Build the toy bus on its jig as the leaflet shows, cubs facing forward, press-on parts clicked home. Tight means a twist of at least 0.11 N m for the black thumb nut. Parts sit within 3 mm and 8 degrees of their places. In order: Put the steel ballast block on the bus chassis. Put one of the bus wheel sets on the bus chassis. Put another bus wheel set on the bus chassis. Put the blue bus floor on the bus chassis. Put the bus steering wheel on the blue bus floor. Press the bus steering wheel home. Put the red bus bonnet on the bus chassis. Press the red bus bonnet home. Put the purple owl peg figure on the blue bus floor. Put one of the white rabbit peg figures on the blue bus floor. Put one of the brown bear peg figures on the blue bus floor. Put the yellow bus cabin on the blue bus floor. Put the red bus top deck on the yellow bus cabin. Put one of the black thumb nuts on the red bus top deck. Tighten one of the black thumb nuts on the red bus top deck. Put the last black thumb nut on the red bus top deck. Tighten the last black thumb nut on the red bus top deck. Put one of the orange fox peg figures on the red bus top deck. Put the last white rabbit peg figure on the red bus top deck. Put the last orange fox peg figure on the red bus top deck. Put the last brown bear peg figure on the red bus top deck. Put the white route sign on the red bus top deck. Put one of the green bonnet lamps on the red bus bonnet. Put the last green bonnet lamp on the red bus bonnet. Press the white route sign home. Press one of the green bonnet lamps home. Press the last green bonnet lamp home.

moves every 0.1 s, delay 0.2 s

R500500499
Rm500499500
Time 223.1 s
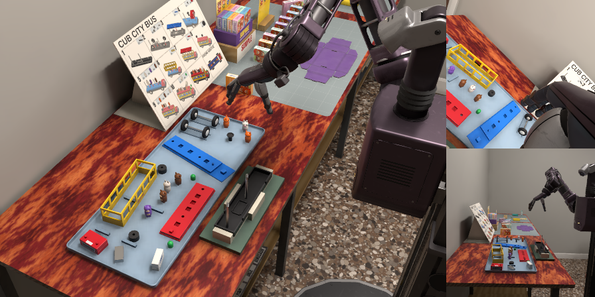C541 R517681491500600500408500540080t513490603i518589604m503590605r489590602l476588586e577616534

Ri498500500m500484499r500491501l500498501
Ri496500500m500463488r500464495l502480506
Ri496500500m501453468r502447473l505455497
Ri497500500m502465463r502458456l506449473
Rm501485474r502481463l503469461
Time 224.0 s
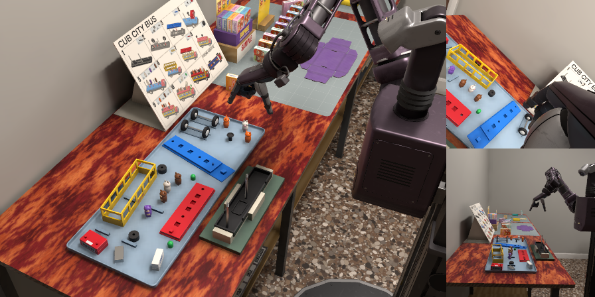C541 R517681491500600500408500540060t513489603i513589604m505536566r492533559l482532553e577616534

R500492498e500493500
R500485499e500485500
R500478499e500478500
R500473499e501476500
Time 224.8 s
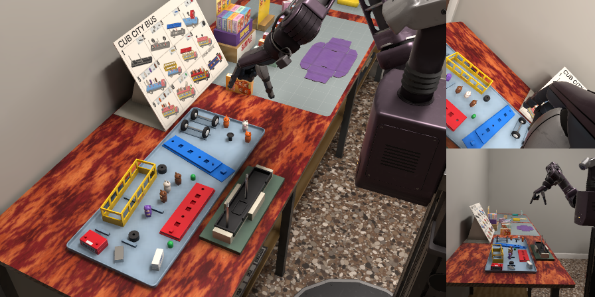C541 R517667491500600500408500540061t513489603i513589604m505537563r492533556l482533550e578604534

R500477498e499477500
R500476499e500476500
R500477499e500476499
R500477499e500476499
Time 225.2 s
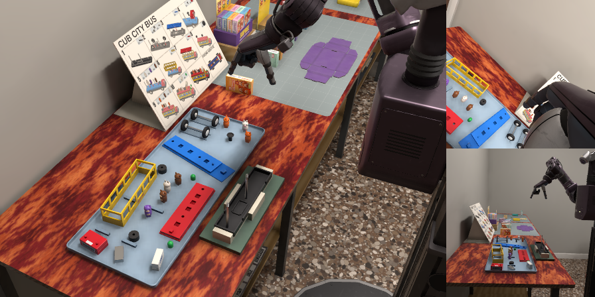C541 R517659491500600500408500540061t513489603i513589604m505537563r492533556l482533550e578597534

R500477498e499477500
R499479498e498477500
R499486499e497481500
R500494499
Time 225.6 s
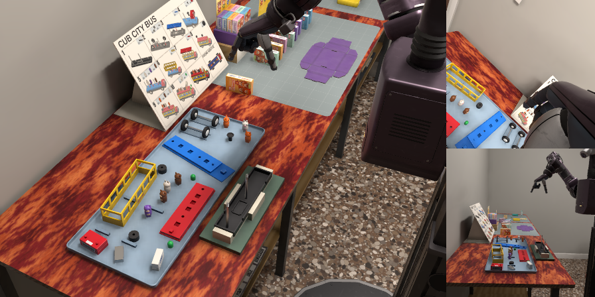C541 R517650491500600500408500540061t513489603i513589604m505537563r492533556l482533550e578587534

hold
hold
hold
hold
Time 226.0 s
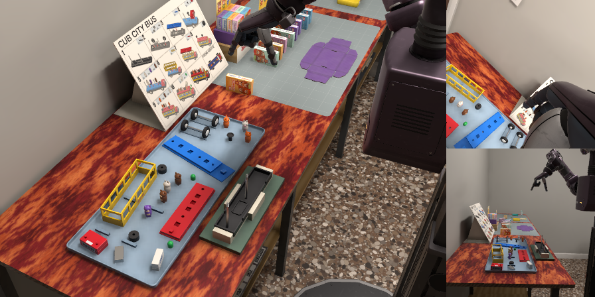C541 R517648491500600500408500540061t513489603i513589604m505537563r492533556l482533550e577583534

hold
B500500503
B500500512
B500500524
B500500538
B500500550
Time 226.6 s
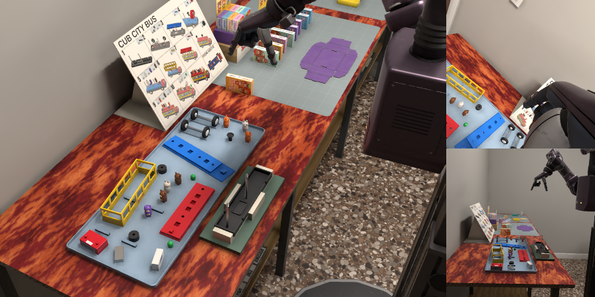C541 R516648489500600500408500538061t513489603i513589604m505537563r492533556l482533550e574583533

B500500561
B500500569
B500500576
B500500579
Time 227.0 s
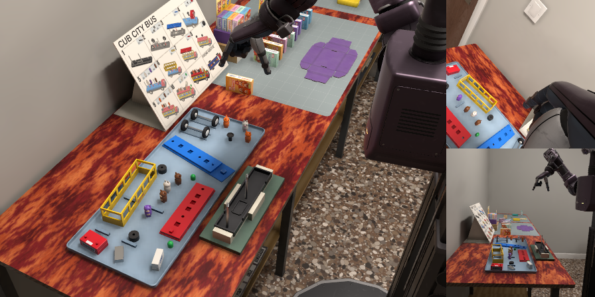C541 R511648475500600500403500524061t513489603i513589604m505537563r492533556l482533550e561583527

B500500582
B500500581
B500500577
B500500571
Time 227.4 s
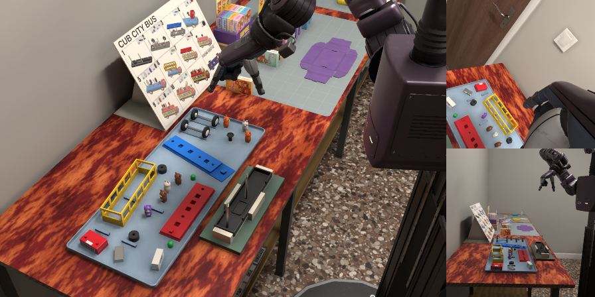C541 R507648453500600500400500502061t513489603i513589604m505537563r492533556l482533550e544583514

B500500565
B500500555
B500500544
B500500531
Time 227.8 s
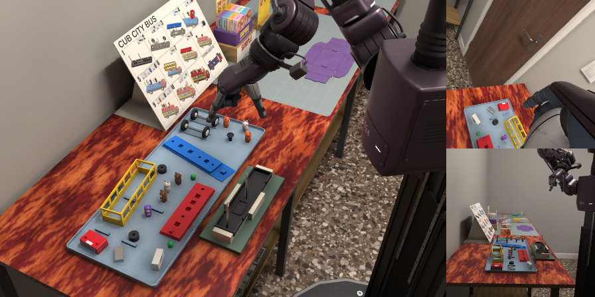C541 R507648435500600500401500484061t513489603i513589604m505537563r492533556l482533550e534583504

B500500518
hold
hold
hold
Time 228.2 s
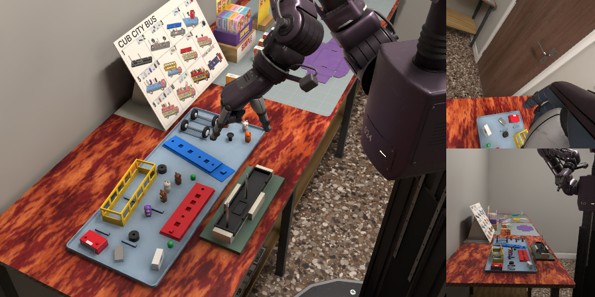C541 R509648426500600500403500474061t513489603i513589604m505537563r492533556l482533550e529583497

hold
hold
R491512500t500510501i500490501
R480525501500501500500t500512501i500489501
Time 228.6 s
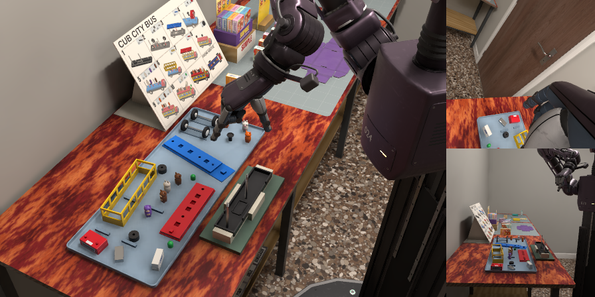C541 R509648426500600500403500474061t513489603i513589604m505537563r492533556l482533550e529583497

R469538503500502500500t500514501i500486501
R464543503500502500500t500512500i500487500
R463546503500502500500t500512500i500487500e475527494
R463545504500502501500t500512500i500488500e477528494
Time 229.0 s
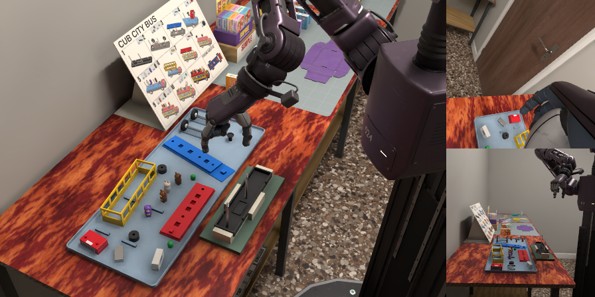C541 R498660427501600500403500476037t513505605i513572605m505537563r492533556l482533550e521590496

R463546504500502501500t500505500i500495500e475536497
R463546504500502501500t501519496i502481496m501500498r500500498l500500498e474543501
R462546504500502501500t500502500i500498500m501500500r500501500l500501500e475549503
R462546503500502501500t500503500i500497500e479548502
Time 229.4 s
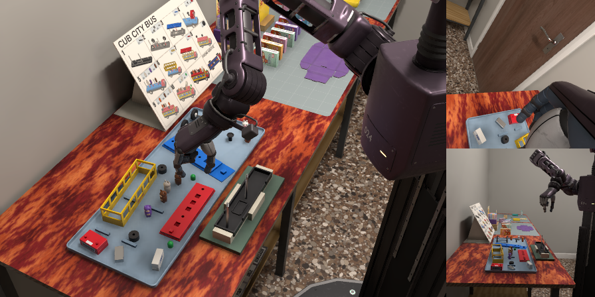C541 R484678429501600500402501478017t513518604i513559605m505537562r492533555l482533550e511604495

R463545503500502501500t499495501i498507501m500500501r500500501l500500501e483545499
R463545503500502501500e486546499
R463546504500502501500
R463546504500502500500
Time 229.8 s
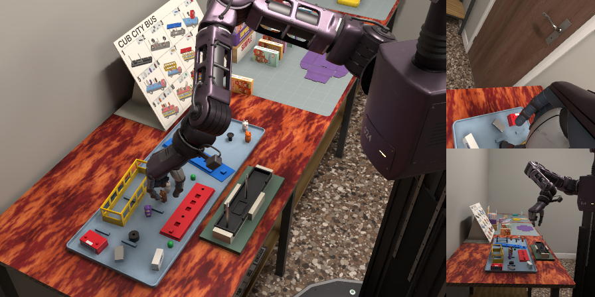C541 R469697430500600500402500481016t513519604i512559605m506537562r492534556l482533550e504622494

R463545504500502501500i500501500
R462545503500502501500
R463545503499502501500
R465545503499502501500e500545482
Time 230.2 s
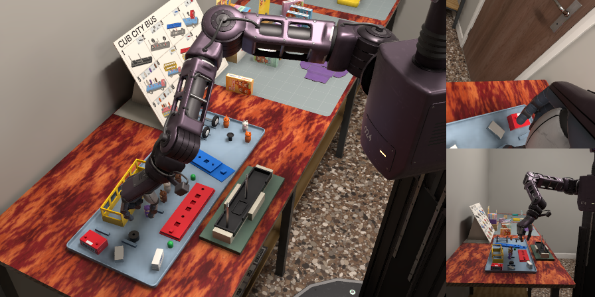C541 R454715432501600500401501484018t512518604i512561605m506537562r492534556l482533550e501637490

R472543503500502501500
R480537502
R489522500500501501500
R496508499
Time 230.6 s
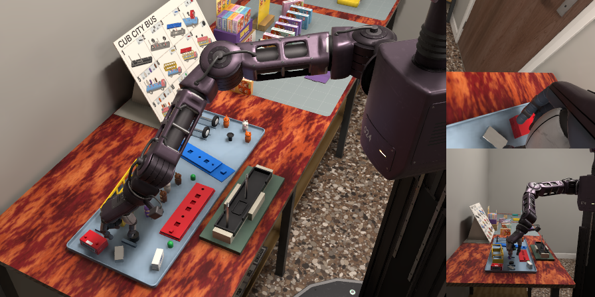C541 R442732434501600501401501486018t512518604i512561605m506537562r492534556l482533550e502653482

hold
hold
hold
hold
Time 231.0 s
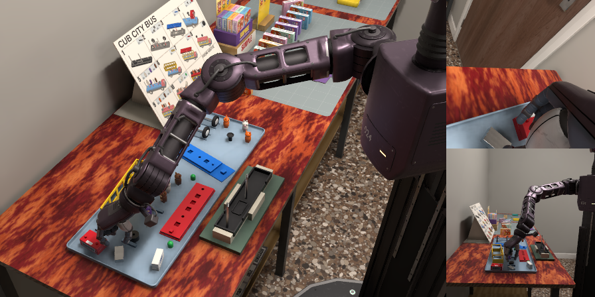C541 R441735434500600500401500486018t512518604i512561605m506537562r492534556l482533550e502655481

R501499499
R501498498
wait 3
R502512500
R503524501
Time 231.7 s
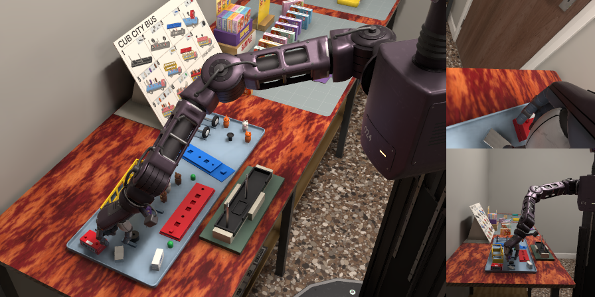C541 R441734433500600500401500486018t512518604i512561605m506537562r492534556l482533550e502655481

R503526501
R501519500500500501500
R501509500
hold
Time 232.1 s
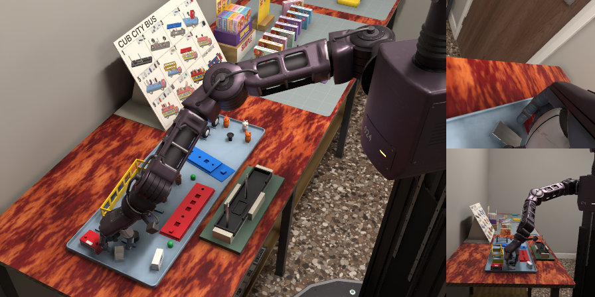C541 R441742434500600500401500486018t512518604i512561605m506537562r492534556l482533550e504662478

R501500499
hold
hold
hold
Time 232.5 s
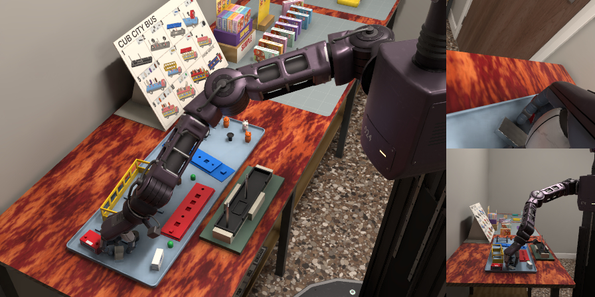C541 R441744434500600500401500486018t512518604i512561605m506537562r492534556l482533550e504663478

Rt500504500i500496500
hold
Rt500504500
Rt500504500i500496500
Ri500496500
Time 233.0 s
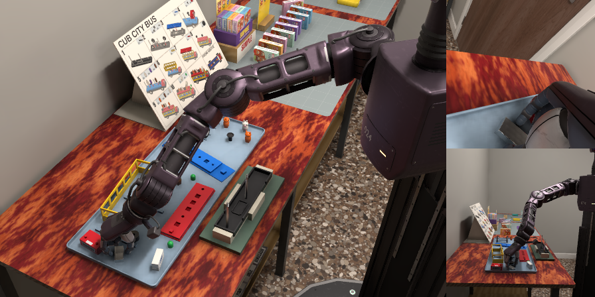C541 R441744434500600500401500486013t512521604i512558605m506537562r492534556l482533550e504663478

Rt500503500i500496500
Rt500503500i500496500
Ri500497499
Rt501508498i502492498m500500498r500500498l500500498
Rt501513496i502487496m500500497l501500498
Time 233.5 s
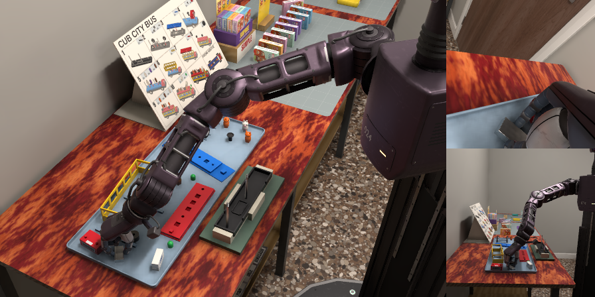C541 R441744434500600500401500486009t513524604i513554605m506537562r492534556l482533550e504663478

R503494501500497500500t501514495r500500497
R507484502500494500500t501515495i502486495m500500497l501500498e495482515
R516477506500484500500r500500498e494472531
R529475512500471500500m500500497r500500498l500500498e496471547
